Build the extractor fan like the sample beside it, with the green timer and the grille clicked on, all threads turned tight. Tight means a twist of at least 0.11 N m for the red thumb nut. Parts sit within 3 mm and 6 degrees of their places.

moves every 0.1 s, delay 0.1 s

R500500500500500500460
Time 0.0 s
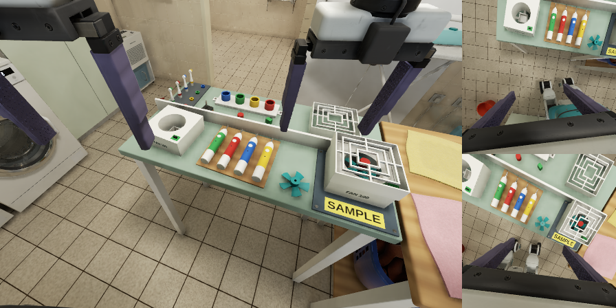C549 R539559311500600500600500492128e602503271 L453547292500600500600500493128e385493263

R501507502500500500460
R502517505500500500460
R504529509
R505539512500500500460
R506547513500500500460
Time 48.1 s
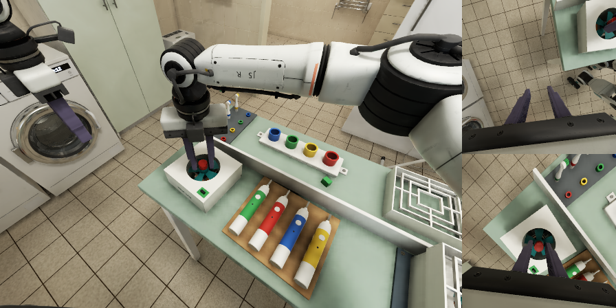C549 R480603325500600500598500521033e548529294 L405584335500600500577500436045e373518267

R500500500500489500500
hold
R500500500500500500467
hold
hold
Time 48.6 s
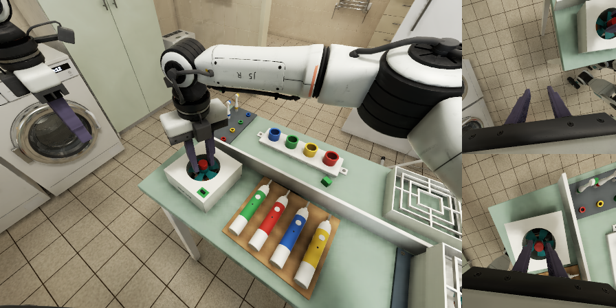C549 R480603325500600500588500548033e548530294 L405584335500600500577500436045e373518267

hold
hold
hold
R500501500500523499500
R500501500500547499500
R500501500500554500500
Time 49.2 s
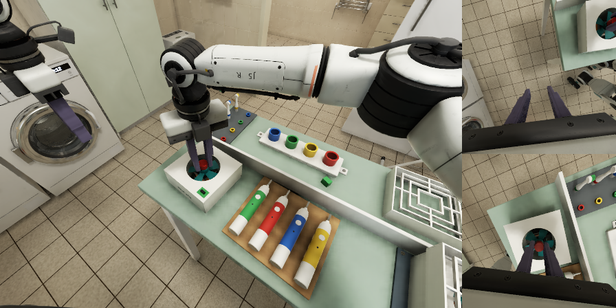C549 R480603325500600500594500535023e548530294 L405584335500600500577500436045e373518267

R501502500500554500500
R501502500500554500500e498494500
R501503500500555500500
R501503500500555500500
R501503500499554499500
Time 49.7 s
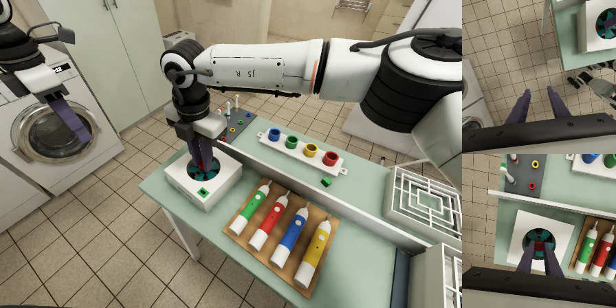C549 R480604325500600500577500437023e548527294 L405584335500600500576500436045e373518267

R501504500499554499500
R501504500500555500500
R501504499500555500500
R501504499499554500500
R501504499499554500500
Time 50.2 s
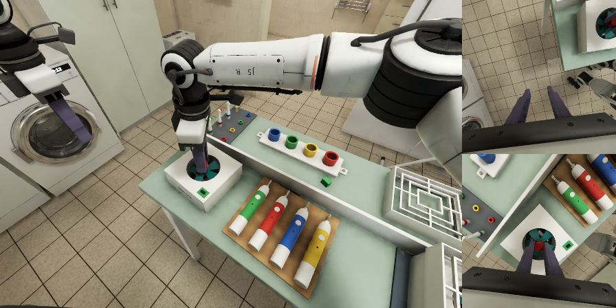C549 R480604325500600500484500401023e547525294 L405584335500600500576500436045e373518267

R501504499499555500500e496493499
R500504499499555500500
R500504499499554500500
R500504499499554500500
R500504499499554500500
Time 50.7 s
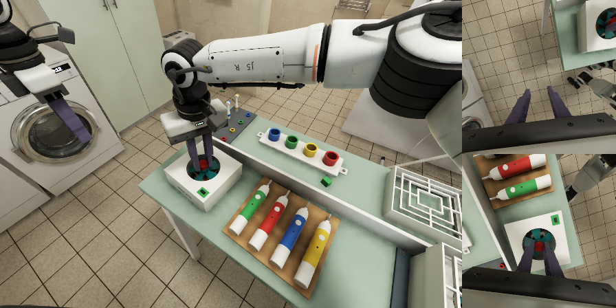C549 R480603325499600500407499463023e546521293 L405584335500600500577500436045e373518267

R500504499499554500500
R500504499500555500500
R500504499500555500500
R500504499499554500500
R500504499499554500500
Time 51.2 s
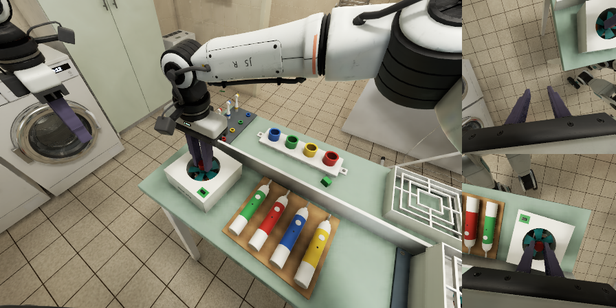C549 R480603325500600500421499562023e545517292 L405584335500600500577500436045e373518267

R500504499500551500510
R500504499500531500500
R500504500500511500500
hold
R499500500500496500500
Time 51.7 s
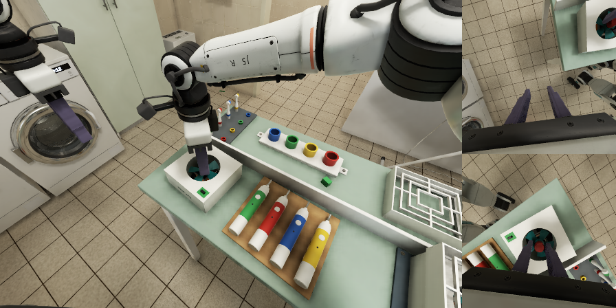C549 R480604325500600500480500598033e543515290 L405584335500600500576500436045e373518267

R499499499500476500500
R500499500500456501500
R501499500500447500500
R500499500500446500500
R500499500500446500500
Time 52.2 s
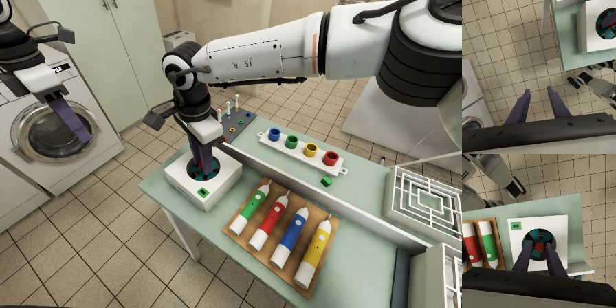C549 R480604325500600500431500572033e545517291 L405584335500600500576500436045e373518267

R500499501500445500500
R500499500500445500500e502504501
R500499500500446501500
R499499500500446501500
R500500500500446500500
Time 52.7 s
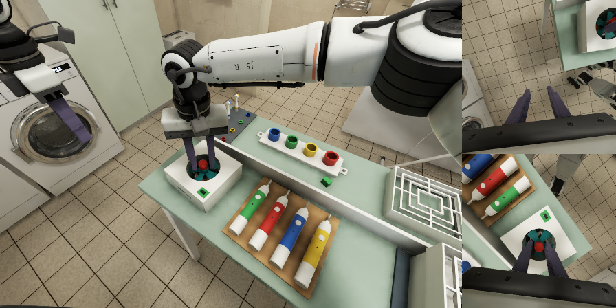C549 R480603325499600500403499477033e546521293 L405584335500600500577500436045e373518267

R500500500500446500500
R500500500500445500500
R500501500500445500500
R500501500500446500500
R500500500500446500500
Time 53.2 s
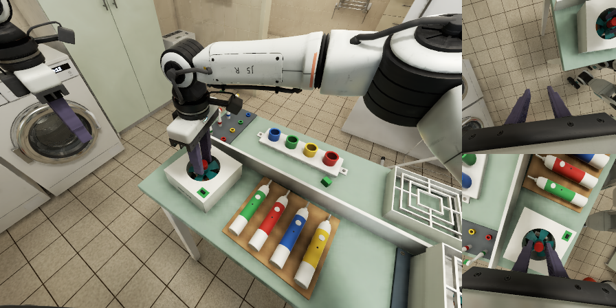C549 R480604325500600499471499404033e547525293 L405584335500600500577500436045e373518267

R500500500500446501500
R500500500500446501500
R501500500500445500500
R500500500500445500500
R500500500500446500500
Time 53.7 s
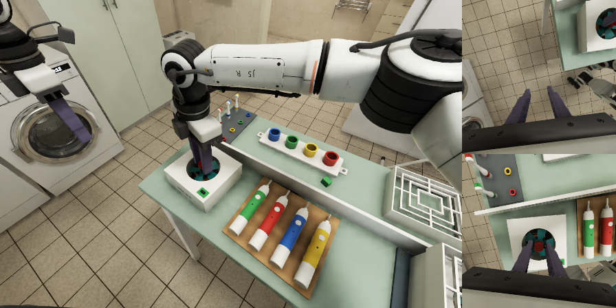C549 R480603325500600499567499426033e548528294 L405584335500600500577500436045e373518267

R500500500500446500500
R500500500500445500500e499500500
R500500500500445500500
R500500500501450500500
R500500500500469500500
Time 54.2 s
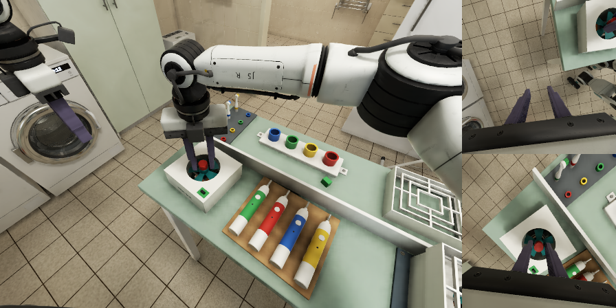C549 R480604325500600500598500521033e548529294 L405584335500600500577500436045e373518267

R500500500500489500500
hold
R500500500500500500467
hold
hold
hold
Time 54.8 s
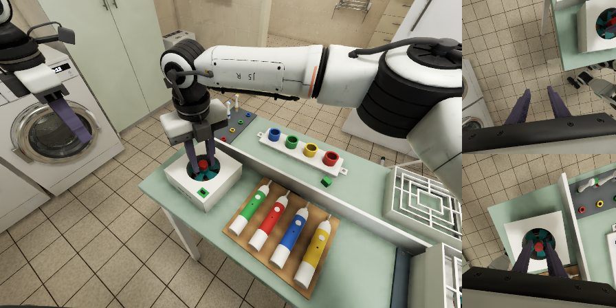C549 R480603325500600500588500547033e548530294 L405584335500600500577500436045e373518267

hold
hold
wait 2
R500501500500523500500
R500501500500546500500
R500502500500554500500
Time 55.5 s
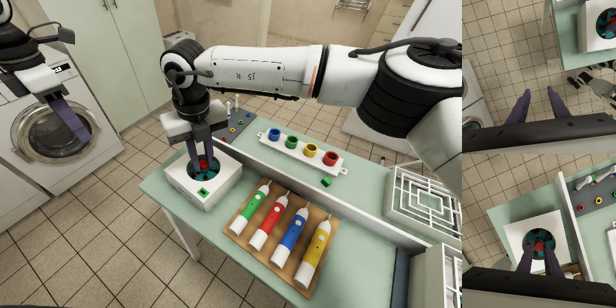C549 R480603325500600500594500534024e548530294 L405584335500600500577500436045e373518267

R500502500500554500500
R500503500500554500500
R500503500500554500500
R500503500500554500500
R500504500500554500500e500495499
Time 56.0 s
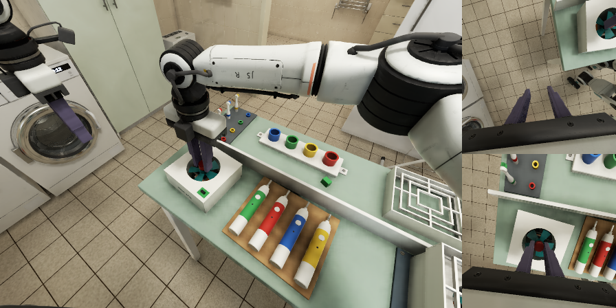C549 R480604325500600500578500437024e547528294 L405584335500600500577500436045e373518267

R500504500500554500500e499494499
R501505500500554500500
R501505500500554500500
R501505500500554499500
R501506499500554499500
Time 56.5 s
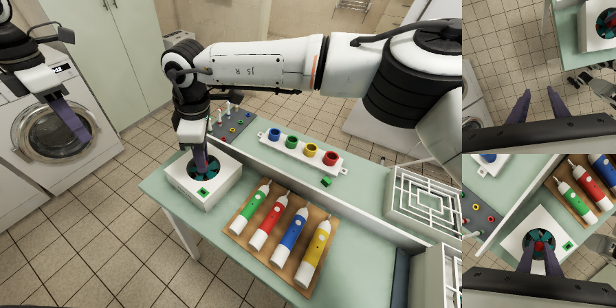C549 R480604325500600499486499401024e547525294 L405584335500600500577500436045e373518267

R501506499500554500500
R501507499500554499500
R500507499500554499500
R500507499500554500500
R500508499499554500500e496493498
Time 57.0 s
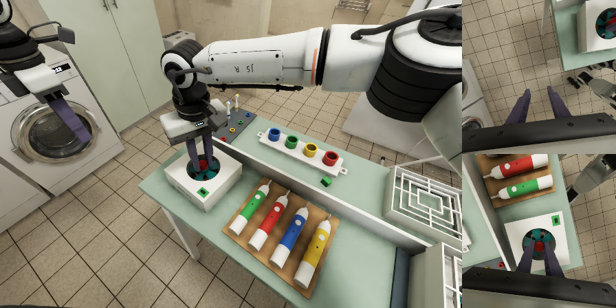C549 R480604325500600500408500461024e546523293 L405584335500600500577500436045e373518267

R500508499499554499500e495493497
R500508499500553499500
R500508499499553500500
R500508499499553500500
R500508499499548500500
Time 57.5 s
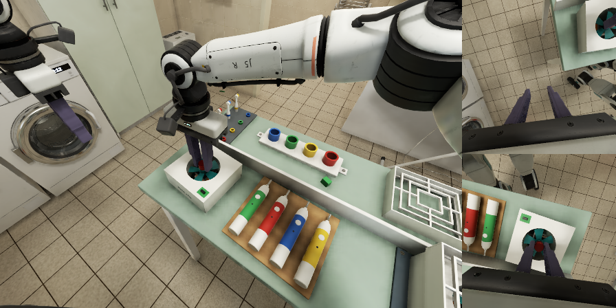C549 R480604326499600500419499559024e545518292 L405584335500600500576500436045e373518267

R500508499499541500500
R500508499499532500500
R500508499499523500500
R500508499499512500500
hold
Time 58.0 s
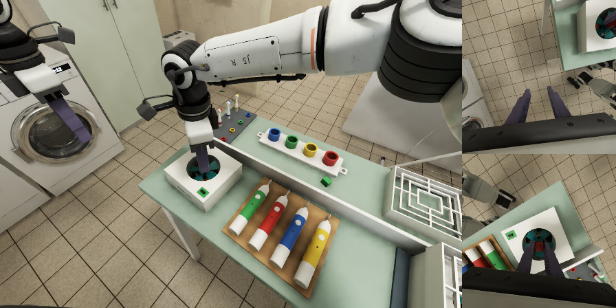C549 R480604325499600500475500597024e543515291 L405584335500600500577500436045e373518267

hold
R500504500500501499500
R500501499500501499514
R500500499
hold
